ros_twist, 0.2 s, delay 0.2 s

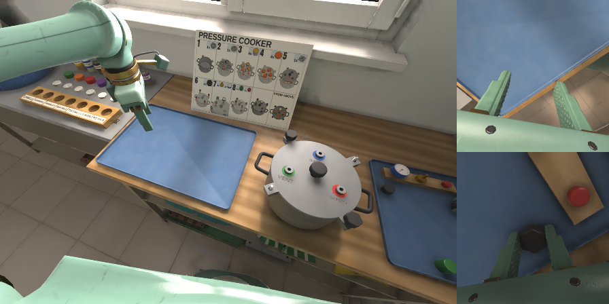R 427 -631 804, 1 1 -100, 85 -53 0, 32. L 485 280 974, 1 -1 -100, -90 -44 -1, 56. Base. Head 8 54. Camera 158 10 1316, 58 8 -81, 14 -99 0

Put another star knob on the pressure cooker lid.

right_twist: {linear: {x: -0.003, y: 0.007, z: 0.104}, angular: {x: 0.00, y: 0.00, z: 0.07}}
right_gripper: {position: 0.000}
left_twist: {linear: {x: 0.000, y: 0.000, z: 0.000}, angular: {x: 0.00, y: 0.00, z: 0.00}}
left_gripper: {position: 0.056}
cmd_vel: {linear: {x: 0.000, y: 0.000}, angular: {z: 0.00}}
head: {pan: 0.00, tilt: 0.00}
